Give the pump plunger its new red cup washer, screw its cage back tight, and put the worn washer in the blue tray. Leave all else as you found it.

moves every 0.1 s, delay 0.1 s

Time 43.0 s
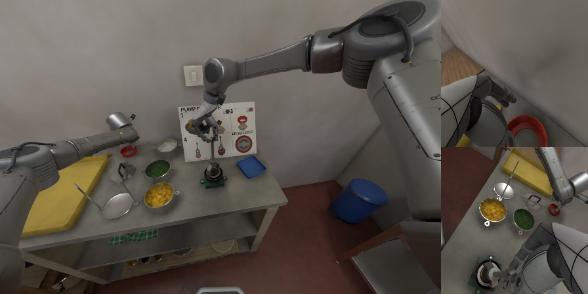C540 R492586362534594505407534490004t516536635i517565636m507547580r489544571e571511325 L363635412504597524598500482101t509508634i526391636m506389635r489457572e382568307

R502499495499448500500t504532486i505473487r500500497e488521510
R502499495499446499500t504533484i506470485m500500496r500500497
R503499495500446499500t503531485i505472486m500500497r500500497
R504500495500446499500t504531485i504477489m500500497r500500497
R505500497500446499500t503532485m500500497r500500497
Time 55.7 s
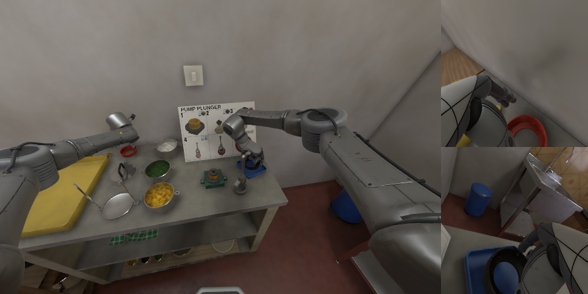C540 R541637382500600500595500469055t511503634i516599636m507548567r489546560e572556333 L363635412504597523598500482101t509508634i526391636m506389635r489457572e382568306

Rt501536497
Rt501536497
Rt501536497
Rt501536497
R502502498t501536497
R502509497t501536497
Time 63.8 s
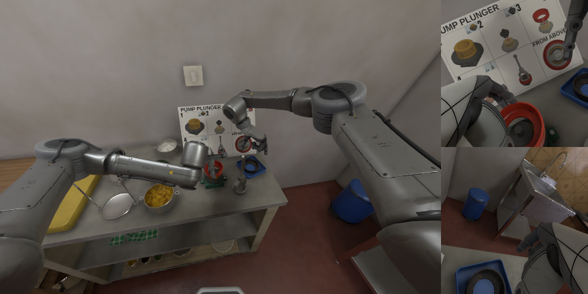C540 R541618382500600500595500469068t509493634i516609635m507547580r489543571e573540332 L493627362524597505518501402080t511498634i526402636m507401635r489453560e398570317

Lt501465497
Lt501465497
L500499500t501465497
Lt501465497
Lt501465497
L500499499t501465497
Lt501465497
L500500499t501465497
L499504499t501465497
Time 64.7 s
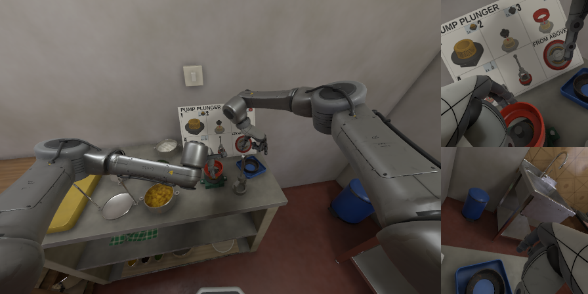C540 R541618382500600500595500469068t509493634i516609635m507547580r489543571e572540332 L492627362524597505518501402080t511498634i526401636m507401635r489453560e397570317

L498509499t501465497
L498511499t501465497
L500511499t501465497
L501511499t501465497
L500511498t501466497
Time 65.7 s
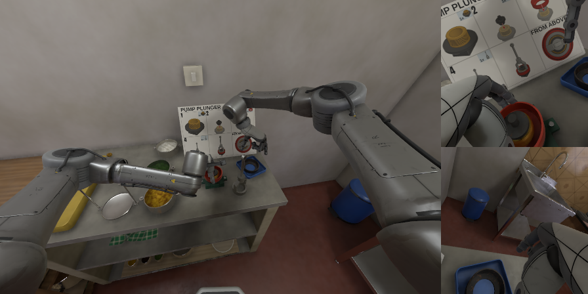C540 R541618382500600500595500469068t509493634i516609635m507547580r489543571e572540332 L492636362524597505518501402080t511498634i526402636m507401635r489453560e398577315

Lt501467498
R500498498500499500500t500502500i500498500 Lt500473499i498513500m500514499
R501490498500494500500t501505500i500494500 Lt500490501i499505501m500505500
R501481497500488500500t501508500i500491500 L500499499500501500500t500501500i500499500m500499500
R502474494500477500500t501509500i500490500 Le501495502
R504471491501467500500t501510500i500490500 L500499499500499500500i500499500m500499500
R506471487501462499500t502510500i500490500 Lt500500501i500499500
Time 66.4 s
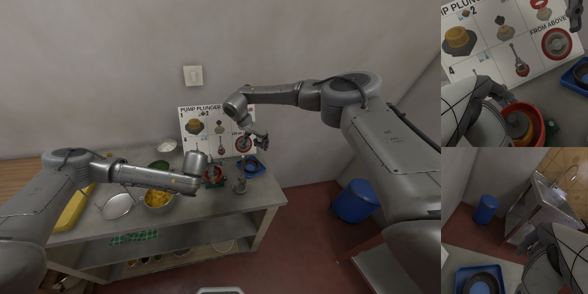C540 R542609381500600500600500496053t511503634i516597635m507547580r489543571e580529329 L492636362524597505517500402084t510500634i526400636m507400635r489453560e398576316

R506472483500461499500t502511500i500490500 L500498499500501501500t500502500i500498500m500498500
R505474480500461499500t502511500i500490500 L500488499t499506500i500493500m500492500r500501503
R504476478500461500500t502510500i500490500 L499476499500500500500t499509499i499491500m500490500r500501505
R502478476500461500500t501509500i500495500 L491465496500501500500t499505499m500493500r500501506
R500480475500462500500t501507500i500495500 L480458493500504500500r500501506e475468492
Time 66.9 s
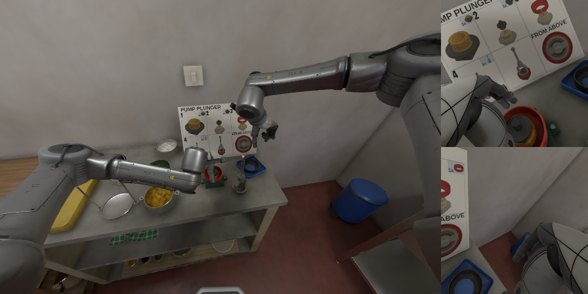C540 R545595371501600501575498566028t514520634i516581635m507547580r489543571e600513317 L491630362524597504517500401102t509508634i526390636m507390635r489454564e395570316

R495481474500462500500t499499500i500495500 L465460489500507500500r500502505e462465481
R491483473500461500500t500509498i502484497m500500498r500500498 L454467486500509500500r500502504e452467469
R487485474500461500500t500500501i500498500m500500501r500500501 L448472484499510500500e447468458
R483487477500461501500t500503500i500499500m500500501r500500501 L447475484499510500500e451467453
R479491480500461501500t500498501i499507502r500500501 L446477484499510500500
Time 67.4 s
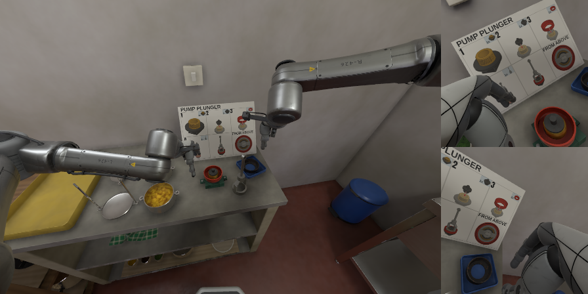C540 R540586358501600503510497599017t515526634i517572635m507547580r489543571e617509303 L469611355524597501502501400102t509508633i525390636m507389635r489457571e370551298

R476494483500461501500i499503500 L446478484499511500500
R474498487500462501500 L446479484499511500500
R474501491500464502500 L445479483500510500500
R479507494499473502500i500501500e500513506 L445481483500510500500
R486512497499484502500 L445482484499510500500
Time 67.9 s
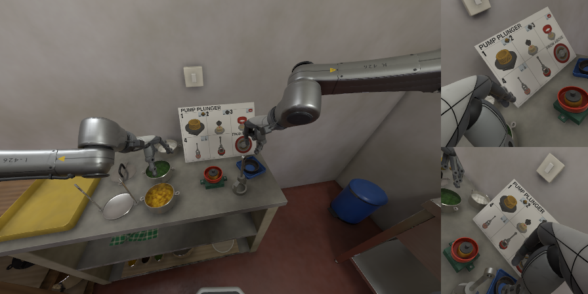C540 R527586350499600504442496582020t514525634i516576635m507547580r489543572e622514302 L439600346524597496483501402102t509508633i525390636m507389635r489457571e353534264

R493509499499493502500 L444484484499510500500
L446487484499510500500
R501500500 L458495486500507500500
L472502491500504500500
L486504496
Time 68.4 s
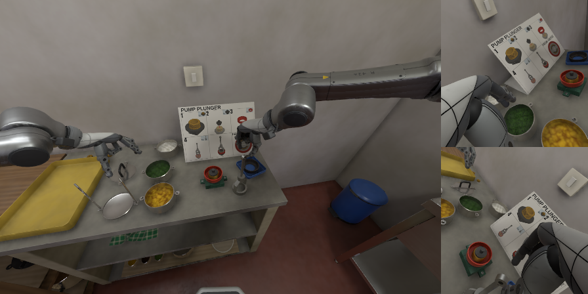C540 R524589350497600503434496575021t514525634i516576635m507547580r489543572e622516304 L413594339523597493467501406102t509508633i525390636m507389635r489457571e351524243

L496502498
L500500499
hold
hold
hold
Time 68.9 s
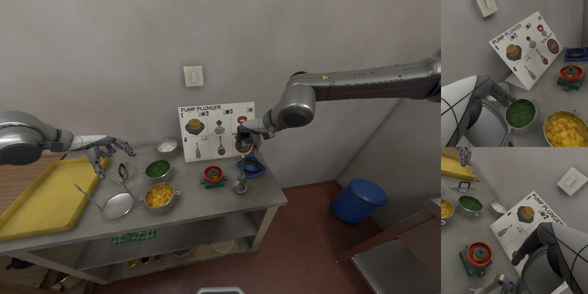C540 R524589350497600502434496575021t514525634i516576635m507547580r489543572e622516303 L410595338523597492466500406102t509508633i525390636m507389635r489457571e351524242

hold
L502499499
hold
hold
hold
R500508499500499500500t501504500i500498500
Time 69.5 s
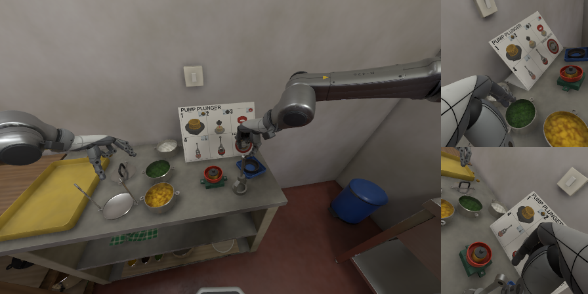C540 R524589350497600503435496575021t514525634i516576635m507547580r489543572e622516303 L411595338523597492466500406102t509508633i525390636m507389635r489457571e351524242

R500516499t501506500i500496500
R501519499
R501517499501499500500t501505500i500496500
R501510498i500496500
R501503498500500500500i500496500
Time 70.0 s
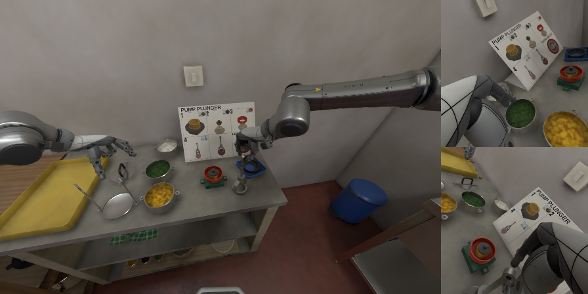C540 R524597350497600503433496574010t516533634i517571635m507547580r489543572e621520306 L411596338523597492466500406102t509508633i525390636m507389635r489457571e351524242

Rt500502499
Rt501511497i501491497m500500498r500500498
Rt500501500i500498500m499500500r500500499
Rt500501501i500499501m500500501r500500501
Rt500499502m500500501r500500501
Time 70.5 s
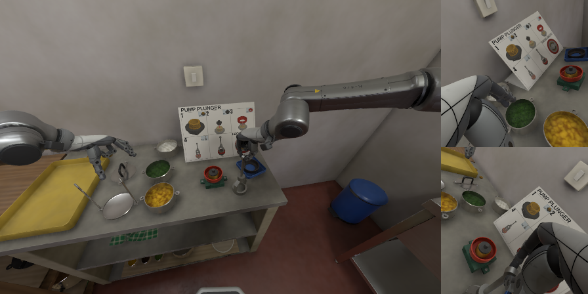C540 R524597350498600503433496574004t516537634i517566635m506547580r489543571e621520306 L411595338523597492466500406102t509508633i525390636m507389635r489457571e351524242

Rt500503500i500496500
Rt501505500i500495500
Rt501505500i500495500
Rt500502500i500495500
Ri500498499
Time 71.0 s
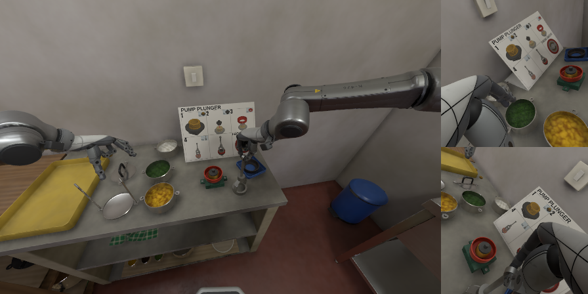C540 R524597350497600503433496574000t517540635i517562636m507547580r489543571e621520306 L411595338523597492466500406102t509508633i525390636m507389635r489457571e351524242

Rt501514495i502486495m500500498r500500498
Rt503526488i505475488m500500496r500500497
R500498499t504534483i506469483r500500497
R500495499t504532485i506470484m500500497r500500497
R501490498t504531485m500500497r500500497
R501482498t504531484m500500497r500500497
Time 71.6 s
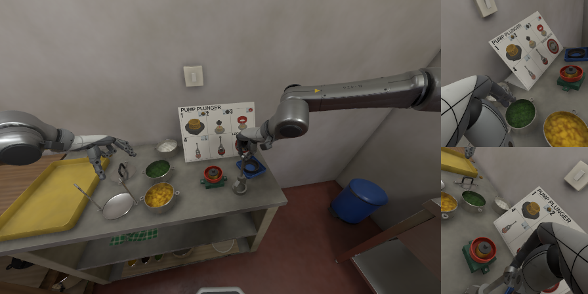C540 R524597350498600503433496575000t517543634i518559635m507547576r489543567e621519305 L411595338523597492466500406102t509508633i525390636m507389635r489457571e351524242

R500478498t504531484m500500497r500500497
R500476499t504531485m500500497r500501497
R501477499t504531485m500500497r500501497e499490495
R501485499t504531485m500500497
Rt504531485m500500497r500501498
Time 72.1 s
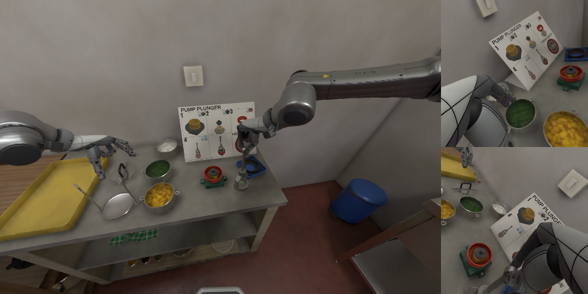C540 R524586350498600503433496574000t517543634i518559635m507547571r489544562e622514302 L411595338523597492466500406102t509508633i525390636m507389635r489457571e351524242

Rt504531485m500501498
Rt504531485m500501498r500502499
R501496499t504531485
R500486499t504531485
R497475500t504531485
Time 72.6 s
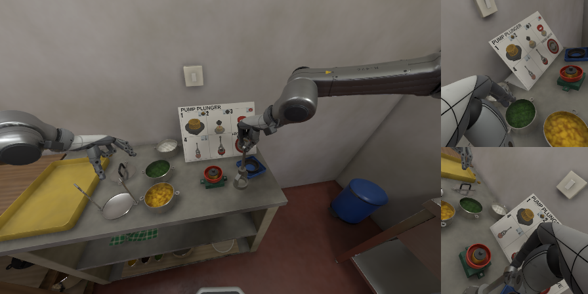C540 R524585350497600503433496575000t517543634i518559635m507549568r489547560e622514302 L411595338523597492466500406102t509508633i525390636m507389635r489457571e351524242

R492471501t504531485
R487472504t504531485
R481478508t504531485
R476484510t504531485
R471490512t504531485e471493519
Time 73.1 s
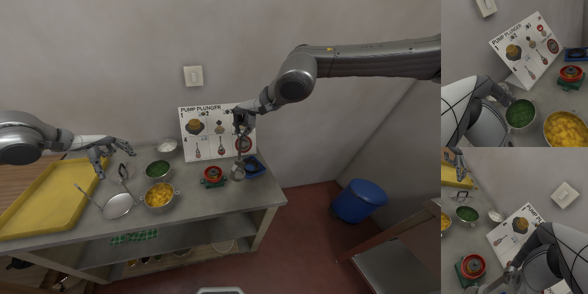C540 R516572353498600502433497574000t517543634i518559635m507549568r489547560e615509306 L411595338523597492466500406102t509508633i525390636m507389635r489457571e351524242

R468496513t504531485e467495521
R467498513t504531485e467498520
R469498512t504531485
R475497510t504531485
R480498508t504531485
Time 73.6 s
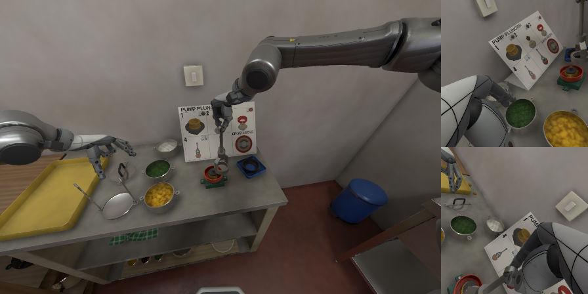C540 R499571361498600502433497574000t517543634i518559635m507549568r489547560e598508316 L411595338523597492466500406102t509508633i525390636m507389635r489457571e351524241

R486505505t504531485
R491511503t504531485
R497514501t504531485
R500513499t504531485
R501507498t504531485
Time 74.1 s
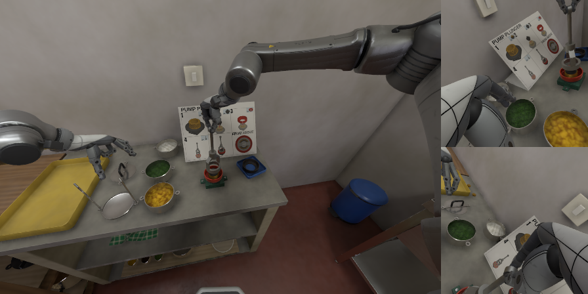C540 R493576364498600502433497574000t517543634i518559635m507549568r489547560e593511319 L411595338523597492466500406102t509508633i525390636m507389635r489457571e351524241

Rt504531485
Rt504531485
Rt504531485
Rt504531485
Rt504531485
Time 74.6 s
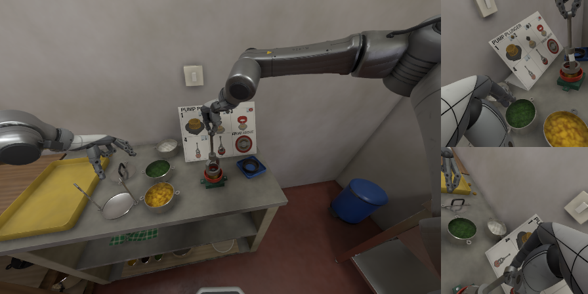C540 R493578363498600503433496574000t517543634i518559635m507549568r489547560e593511320 L411595338523597492466500406102t509508633i525390636m507389635r489457571e351524241

R502497499t504531485
Rt504531485
Rt504531485
Rt504531485
Rt504531485
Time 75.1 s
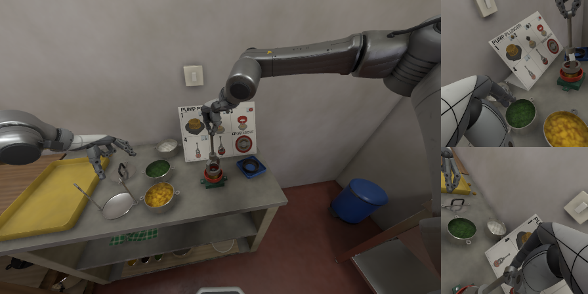C540 R493578364497600503433496574000t517543634i518559635m507549568r489547560e593511319 L411595338523597492466500406102t509508633i525390636m507389635r489457571e351524241

Rt504531485
R501499498t504531485
R501501498t504531485
R501502498t504531485
R501503498t505531485
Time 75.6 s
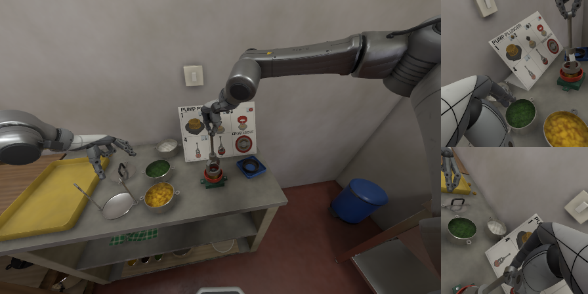C540 R493579363498600503433496574000t517543634i518559635m507549568r489547560e593511320 L411595338523597492466500406102t509508633i525390636m507389635r489457571e351524241

R501503498t505531485
R501503498t505531485
R501503498t505531485
R501503498t505531485
R501503498t505531485
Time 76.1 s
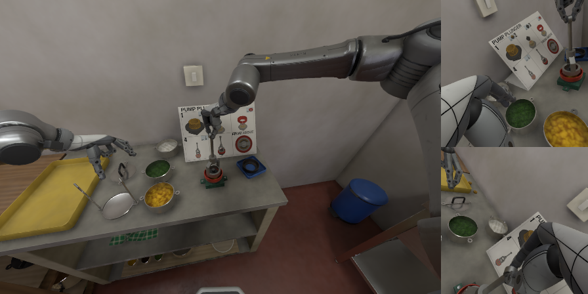C540 R493582363498600503433496574000t517543634i518559635m507549568r489547560e593512320 L411595338523597492466500406102t509508633i525390636m507389635r489457571e351524241

R501503499t505531485
R501503499t505531485
R501503498t505531485
R501504498t505531485
Rt505531485
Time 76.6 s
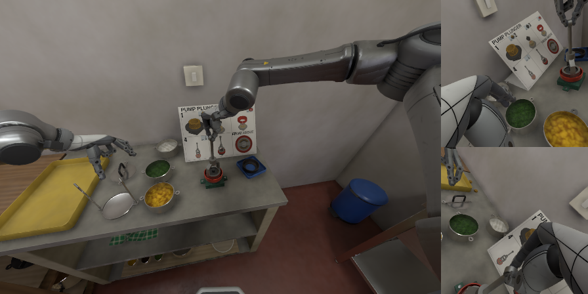C540 R493585363497600503433496574000t517543634i518559635m507549568r489547560e593514321 L411595338523597492466500406102t509508633i525390636m507389635r489457571e351524241

Rt505531485
R501499499t505531485
R501499499t505531485
Rt505531485
R501499499500502500500t505531485
R501499499500505500500t505531485e494494500
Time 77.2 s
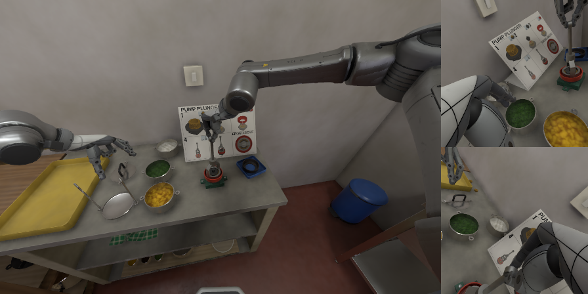C540 R493585363497600503434496575000t517543634i518559635m507549568r489547560e592514321 L411595338523597492466500406102t509508633i525390636m507389635r489457571e351524242

R501499498500509500500t505531485
R501499498500515500500t505531485
R501499498500525499500t505531485
R501499498499535499500t505531485
R500499499497543499500t505531485
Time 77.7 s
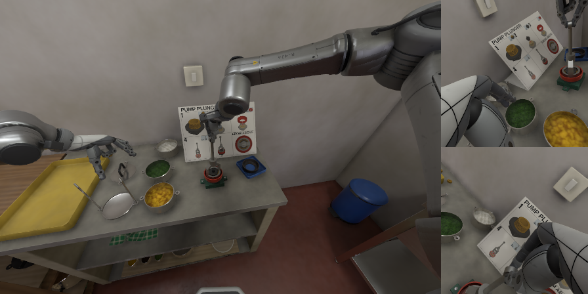C540 R493586363498600502468497595000t517543634i518559635m507549568r489547560e583506321 L411595338523597492466500406102t509508633i525390636m507389635r489457571e351524242

R501499500494549499500t505531485e451489505
R502499500491552500500t505531485
R503499500489553502500t505531485 L501499499
R504499499488553505500t505532484i505472485
R505499499489552507500t505533484
